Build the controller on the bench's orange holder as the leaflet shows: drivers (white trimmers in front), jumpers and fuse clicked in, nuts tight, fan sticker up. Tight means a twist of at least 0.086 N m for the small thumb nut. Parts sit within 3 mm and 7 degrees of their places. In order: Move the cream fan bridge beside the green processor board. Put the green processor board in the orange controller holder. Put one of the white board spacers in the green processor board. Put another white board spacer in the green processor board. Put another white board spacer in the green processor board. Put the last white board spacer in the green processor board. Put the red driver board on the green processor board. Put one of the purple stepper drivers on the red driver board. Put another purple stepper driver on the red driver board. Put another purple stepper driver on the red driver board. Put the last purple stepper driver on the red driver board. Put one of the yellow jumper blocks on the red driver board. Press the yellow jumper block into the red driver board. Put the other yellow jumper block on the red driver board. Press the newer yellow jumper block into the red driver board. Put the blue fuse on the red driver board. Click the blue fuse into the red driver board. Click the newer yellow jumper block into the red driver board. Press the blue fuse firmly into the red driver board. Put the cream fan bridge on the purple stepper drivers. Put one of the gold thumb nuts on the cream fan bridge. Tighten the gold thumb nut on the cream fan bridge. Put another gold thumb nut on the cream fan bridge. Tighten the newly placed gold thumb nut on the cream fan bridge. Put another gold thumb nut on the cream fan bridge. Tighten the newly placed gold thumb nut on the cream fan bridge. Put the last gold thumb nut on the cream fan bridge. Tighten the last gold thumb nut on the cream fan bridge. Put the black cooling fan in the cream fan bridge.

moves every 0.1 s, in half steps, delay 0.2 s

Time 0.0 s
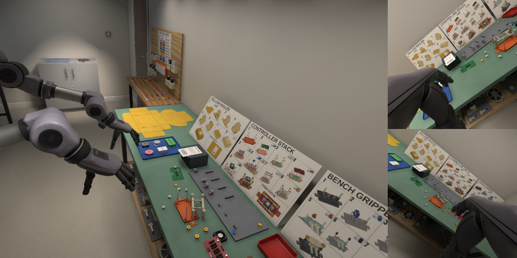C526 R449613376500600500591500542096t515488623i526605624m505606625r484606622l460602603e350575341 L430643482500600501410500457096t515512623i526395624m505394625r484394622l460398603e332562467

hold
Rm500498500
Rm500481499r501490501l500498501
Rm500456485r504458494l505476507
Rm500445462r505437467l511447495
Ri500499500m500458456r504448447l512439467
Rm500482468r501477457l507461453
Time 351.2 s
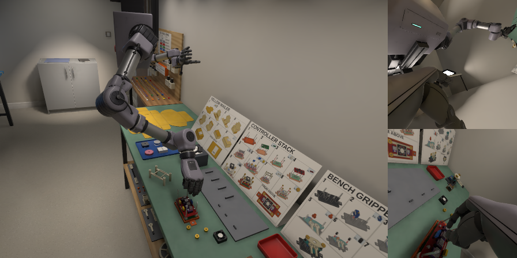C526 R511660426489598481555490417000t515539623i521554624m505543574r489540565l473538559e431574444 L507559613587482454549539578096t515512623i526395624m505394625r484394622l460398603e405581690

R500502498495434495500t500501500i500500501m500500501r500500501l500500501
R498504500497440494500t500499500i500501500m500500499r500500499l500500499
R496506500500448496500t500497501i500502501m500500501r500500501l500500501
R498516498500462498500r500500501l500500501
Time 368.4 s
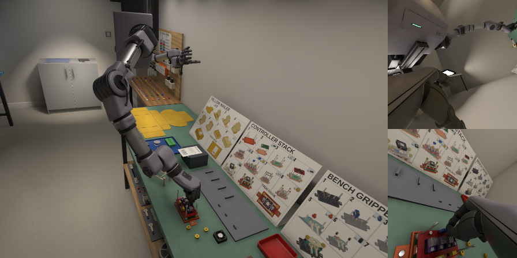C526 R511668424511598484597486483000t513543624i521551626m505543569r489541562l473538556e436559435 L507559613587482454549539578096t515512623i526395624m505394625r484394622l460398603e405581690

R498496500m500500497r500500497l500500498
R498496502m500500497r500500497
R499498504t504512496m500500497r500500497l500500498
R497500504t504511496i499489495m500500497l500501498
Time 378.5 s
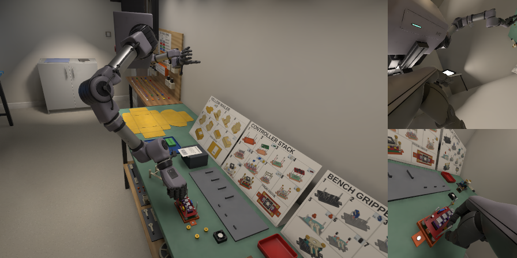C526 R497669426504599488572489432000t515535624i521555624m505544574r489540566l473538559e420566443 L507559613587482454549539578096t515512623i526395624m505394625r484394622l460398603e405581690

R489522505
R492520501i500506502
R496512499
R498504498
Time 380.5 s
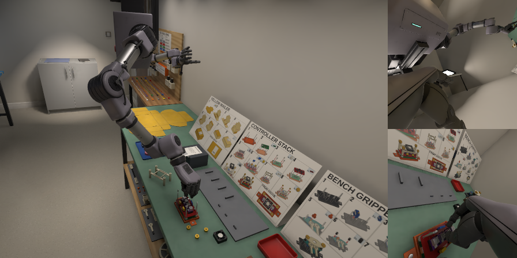C526 R510663426494598483587497450000t515535624i521558625m505544574r489540566l473538559e432561437 L507559613587482454549539578096t515512623i526395624m505394625r484394622l460398603e405581690

R510528503496494502500
R502522502
R500516498
R498514500
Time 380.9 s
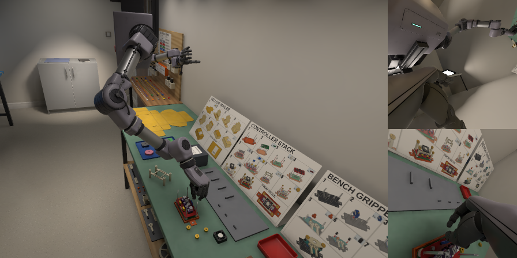C526 R517668428490597477592500462000t515535624i521558625m505544574r489540566l473538559e431574444 L507559614587482454549539578096t515512623i526395624m505394625r484394622l460398603e405581690

R496510500
R496504499
hold
R496500497
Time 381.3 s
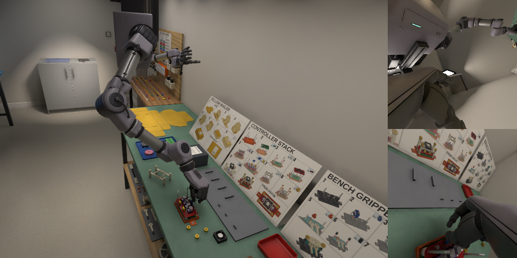C526 R516671427490597477593500462000t515535624i521558625m505544574r489540566l473538559e431578447 L507559614587482454549539578096t515512623i526395624m505394625r484394622l460398603e405581690

hold
R496500499
hold
Rt499498500
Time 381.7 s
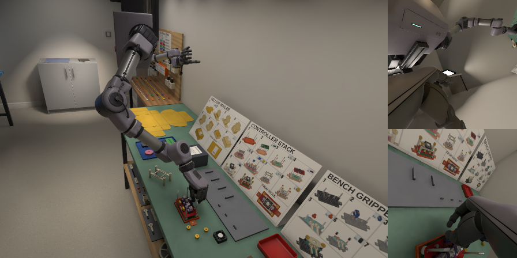C526 R516671427491597477593500462000t516537624i521558625m505544574r489540566l473538559e431577446 L507559614587482454549539578096t515512623i526395624m505394625r484394622l460398603e405581690

R502500500t499497501
R506498501
R508492501t499497501
R510484499
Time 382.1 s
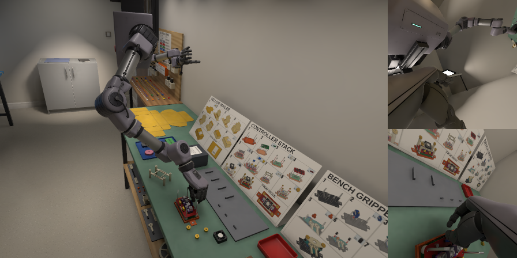C526 R516671427490597477593500462000t516537624i521558625m505544574r489540566l473538559e430577446 L507559613587482454549539578096t515512623i526395624m505394625r484394622l460398603e405581690

R514478496t500500499
R514480496
R508488497t500501500
hold
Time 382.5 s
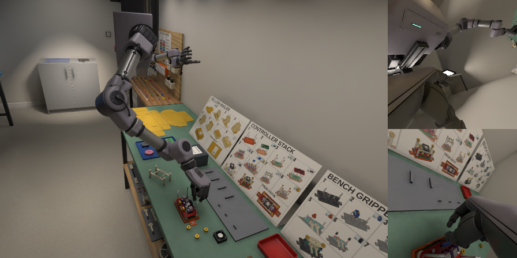C526 R518668427491597477593500462002t515534625i521558625m505544574r489540566l473538559e432575444 L507559613587482454549539578096t515512623i526395624m505394625r484394622l460398603e405581690

hold
hold
R495508505
R489518507500498498500
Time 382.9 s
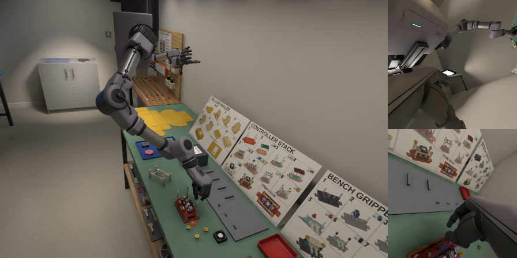C526 R519666426490597477593500462001t515535625i521558625m505544574r489540566l473538559e433573443 L507559613587482454549539578096t515512623i526395624m505394625r484394622l460398603e405581690

R487522508
R488518503500500500500
R492512499
R494506499
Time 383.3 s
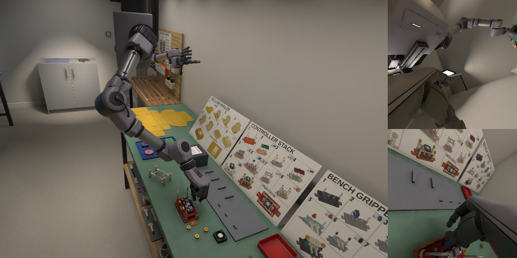C526 R517670428491597477593499463001t515535625i521558625m505544574r489540566l473538559e431576446 L507559614587482454549539578096t515512623i526395624m505394625r484394622l460398603e405581690

R496502497
R494500497
hold
R496500497
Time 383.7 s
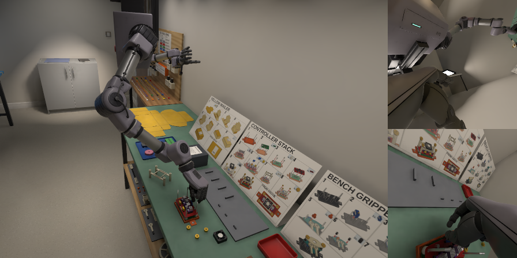C526 R516671427491597477593500463000t516536624i521558625m505544574r489540566l473538559e430577447 L507559614587482454549539578096t515512623i526395624m505394625r484394622l460398603e405581690

hold
Rt498497500
hold
Rt498496500
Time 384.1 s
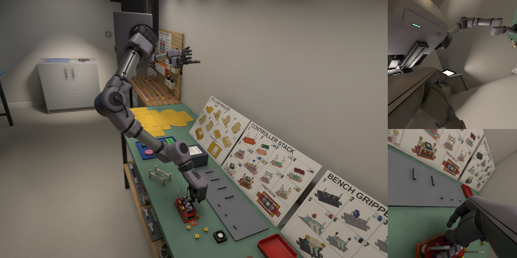C526 R515671427491597477593500463000t516537624i521558625m505544574r489540566l473538559e430577446 L507559614587482454549539578096t515512623i526395624m505394625r484394622l460398603e405581690

Rt498495501
hold
R500500502t497495501
R504500503t497495501
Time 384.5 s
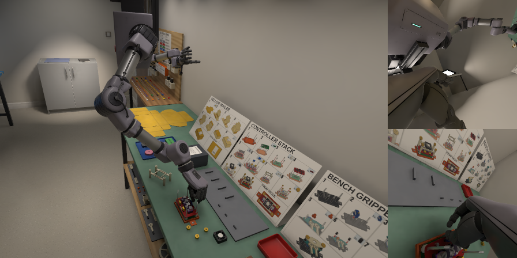C526 R515671427491597477593500463000t516537624i521558625m505544574r489540566l473538559e430577446 L507559614587482454549539578096t515512623i526395624m505394625r484394622l460398603e405581690

R506500503
R506496501t499496501
R508490499
R510484497t500499501
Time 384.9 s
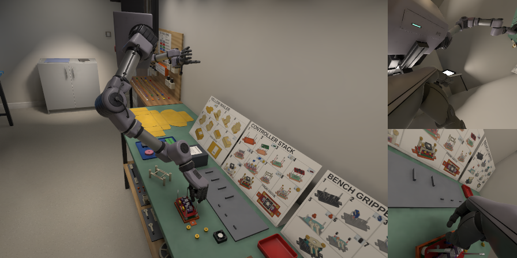C526 R516671427491597477593500463002t514534624i521558625m505544574r489540566l473538559e430577447 L507559613587482454549539578096t515512623i526395624m505394625r484394622l460398603e405581690

R512480497t501502500
R510480497
R506488497t502503499
hold
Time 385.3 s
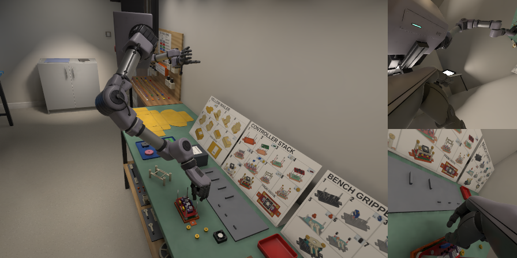C526 R518667427491597477593500463003t514533625i521558625m505544574r489540566l473538559e432575444 L507559613587482454549539578096t515512623i526395624m505394625r484394622l460398603e405581690

hold
hold
R498488500502508500500t500497500i501503500
R494476499502518498500t500493500i501507500
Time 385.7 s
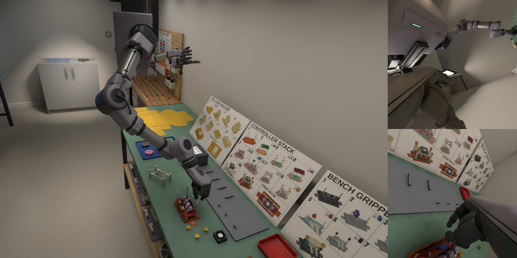C526 R519666427491597477593500463001t515535624i521558625m505544574r489540566l473538559e433573443 L507559613587482454549539578096t515512623i526395624m505394625r484394622l460398603e405581690

R490468497503532496500t500492500i501508500
R484466500503546496500
R480476498505558493500
R478490499505566491500
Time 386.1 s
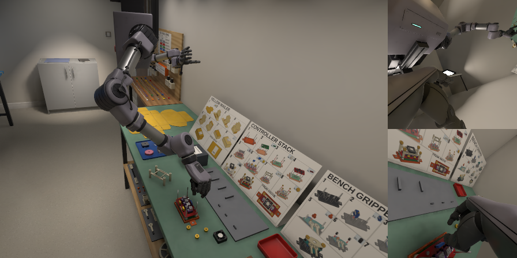C526 R517661427490598481585498447011t515529624i522565625m505544574r489540566l473538559e434568440 L507559613587482454549539578096t515512623i526395624m505394625r484394622l460398603e405581690

R476500499503568492500
R476506499503566492500
R478516499501562492500
R482528498499554494500
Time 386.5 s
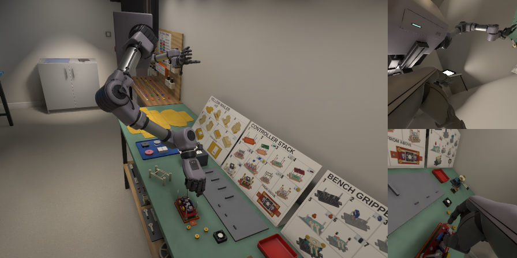C526 R512659427489599490550496413013t515527624i522566625m505544574r489540566l473538559e435569440 L507559613587482454549539578096t515512623i526395624m505394625r484394622l460398603e405581690

R486530502500540496500
R492524503500524498500
hold
R498504500500502500500
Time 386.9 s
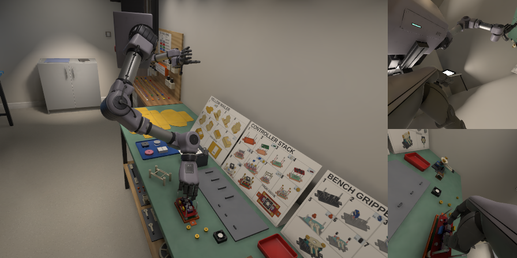C526 R509664427491599494516495401013t515527624i522566625m505544574r489540566l473538559e434581448 L507559614587482454549539578096t515512623i526395624m505394625r484394622l460398603e405581690

hold
hold
R504514498500500498500
R509524493501498496500t499498500
R510524497t499499500
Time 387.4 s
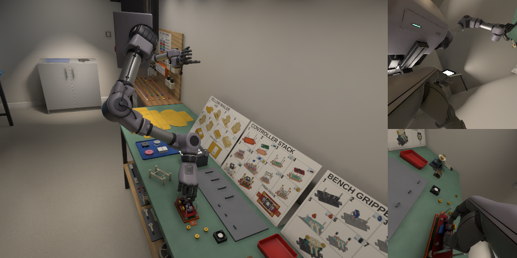C526 R509665426491599494514495401012t516527624i522566625m505544574r489540566l473538559e434583450 L507559613587482454549539578096t515512623i526395624m505394625r484394622l460398603e405581690

R506518497
R504512500
R500508500
Rt500501500
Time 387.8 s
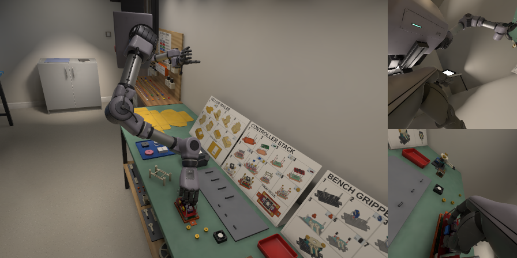C526 R510670426493600495515496401014t515526624i522566625m505544574r489540566l473538559e435587454 L507559614587482454549539578096t515512623i526395624m505394625r484394622l460398603e405581690

hold
Ri500499500
Rt500504500i499496500
hold
Rt500504500i499496500
Rt500504500i499495500
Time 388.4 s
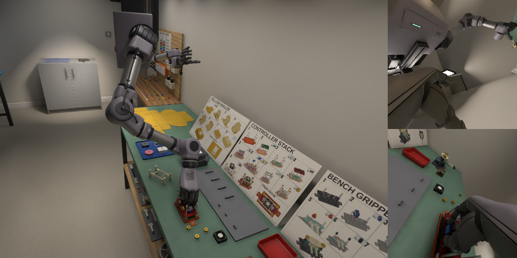C526 R510671426493600495515496401012t515528624i522565625m505544574r489540566l473538559e435588455 L507559613587482454549539578096t515512623i526395624m505394625r484394622l460398603e405581690

Ri500497500
Rt501501500i500497499
Rt501506498i499493497m500500498r500500499l500500499
Rt501512496i499488495m500500497r500500497l500500497
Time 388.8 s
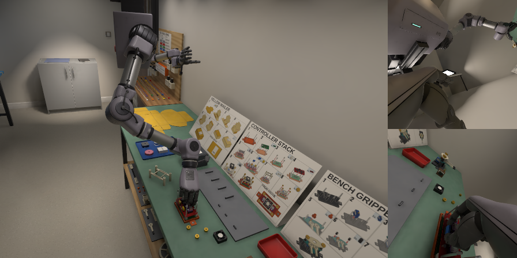C526 R510671426493600495515496401007t515531624i522562626m505544574r489540566l473538559e435588455 L507559613587482454549539578096t515512623i526395624m505394625r484394622l460398603e405581690

Rt501513496i499487495m500500497
Rt502513496i499487495m500500497r500500497
Rm500500497r500500497l500500498
Rm500500497l500500498
R500500500498494502500m500500497r500500497l500500498
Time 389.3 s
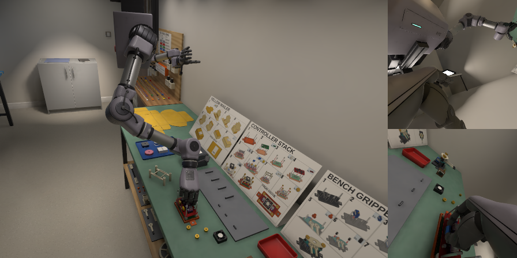C526 R510671426493600495515496401005t514532624i522560625m505544571r489540562l473538556e435588455 L507559613587482454549539578096t515512623i526395624m505394625r484394622l460398603e405581690

R502500500497488506500m500500497r500501497l500501498
R502502502495486509500
R502502502495486511500m500500497r500501498l500501498
R502500502495488511500
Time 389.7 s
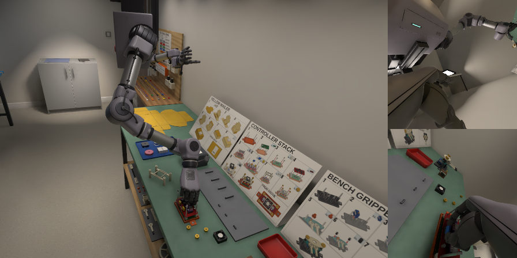C526 R510671426490599492520495402005t515532624i522560625m505544567r488540559l473538554e435589455 L507559613587482454549539578096t515512623i526395624m505394625r484394622l460398603e405581690

R502500502497490508500
R500502502499494504500m500501498r500501499l500501498
hold
hold
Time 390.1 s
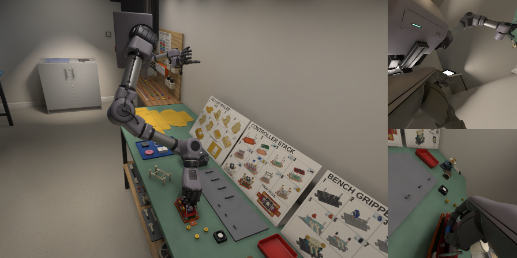C526 R511671426484598489529494404005t515532624i522561625m505544564r488541557l473539552e436590457 L507559613587482454549539578096t515512623i526395624m505394625r484394622l460398603e405581690

R500500502498496502500
hold
R502500500500500500500
R500498500500504500500
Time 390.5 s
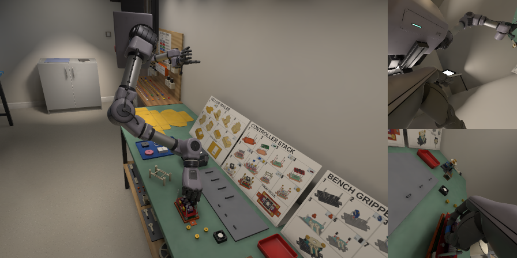C526 R511671426483598487531493405005t515533624i522561625m505545563r488542556l472540551e436591457 L507559613587482454549539578096t515512623i526395624m505394625r484394622l460398603e405581690

R500496500500504498500
R500494500502504498500
hold
hold
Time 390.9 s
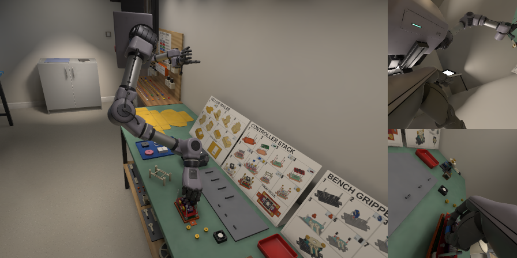C526 R511670426484598488528493404005t515533624i522561625m505545563r488542556l472540551e436591457 L507559613587482454549539578096t515512623i526395624m505394625r484394622l460398603e405581690

hold
hold
R500504502500498500500
R500508502498498502500
